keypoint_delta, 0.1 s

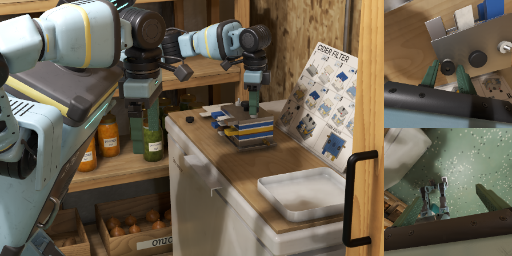R -100 446 1144, 0 100 0, -17 0 -99, 110. L 164 615 1775, -1 100 1, 23 0 97, 37. Base. Camera 748, -1 35 94, 100 3 0

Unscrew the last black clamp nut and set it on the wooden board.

R500500500 L500500501495501462505500536 B500500500
